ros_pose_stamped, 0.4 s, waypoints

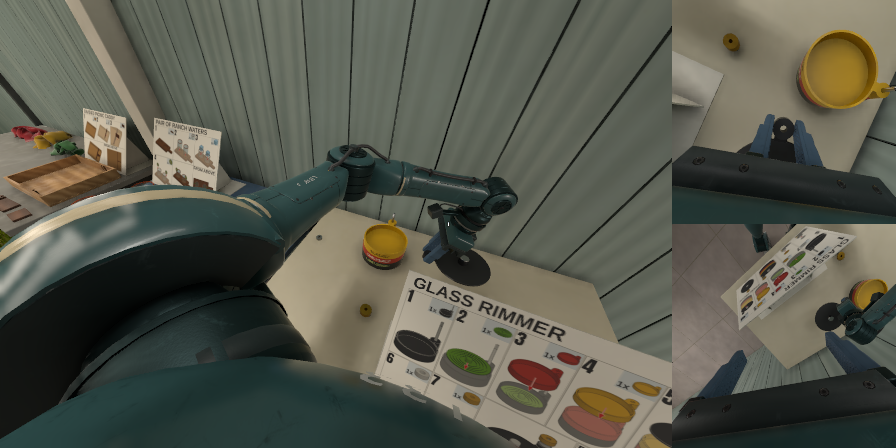R 478 -61 1342, 0 0 -100, 0 100 0, 110. L 526 205 966, -21 29 -93, 81 58 0, 27. Base. Head 50 41. Camera 84 64 1416, 49 57 -66, 76 -65 0
right_pose: {position: {x: 0.4784, y: -0.0610, z: 1.3415}, orientation: {x: 0.000, y: -1.000, z: 0.000, w: 0.000}}
right_gripper: {position: 0.1100}
left_pose: {position: {x: 0.5255, y: 0.2049, z: 0.9661}, orientation: {x: -0.448, y: -0.875, z: -0.084, w: 0.162}}
left_gripper: {position: 0.0273}
base: {forward: 0.0000, left: 0.0000, turn_left: 0.000}
head: {pan: 0.867, tilt: 0.721}

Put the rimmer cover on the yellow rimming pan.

right_pose: {position: {x: 0.4782, y: -0.0605, z: 1.3419}, orientation: {x: 0.000, y: -1.000, z: 0.000, w: 0.000}}
left_pose: {position: {x: 0.5411, y: 0.2602, z: 0.9728}, orientation: {x: -0.708, y: -0.682, z: -0.128, w: 0.128}}
left_gripper: {position: 0.0000}
base: {forward: -0.0001, left: 0.0000, turn_left: 0.000}
